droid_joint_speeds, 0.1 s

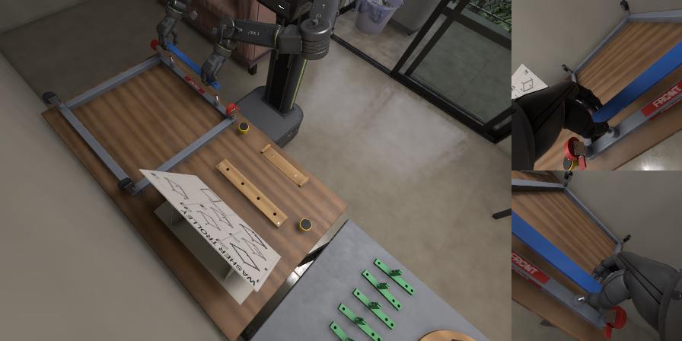R joints 99 51 -110 116 51 -63 78, 534 -183 937, 0 0 -100, 100 -1 0, 21, tips 12 21 104, 20 55 105, 5 55 106, -9 36 47, -18 35 43. L joints 95 32 -106 109 52 -71 88, 538 68 936, 0 0 -100, -100 1 0, 21, tips 12 -21 105, 19 -55 105, 6 -55 105, -8 -36 47, -19 -35 43. Torso joints 707. Base. Camera 1012 676 1671, -38 -26 -89, -69 72 8

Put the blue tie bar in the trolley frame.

[-0.27, -0.11, -0.08, -0.13, -0.32, 0.14, 0.18, 0.92, 0.000, 0.000, 0.000, 0.000, 0.000, 0.000, 0.000, 0.000, 0.000, 0.000, 0.000, 0.000, 0.000, 0.000, 0.000, -0.23, -0.02, -0.11, -0.10, -0.28, 0.14, 0.09, 0.92, 0.000, 0.000, 0.000, 0.000, 0.000, 0.000, 0.000, 0.000, 0.000, 0.000, 0.000, 0.000, 0.000, 0.000, 0.000, -0.001, 0.000, 0.000, 0.00]
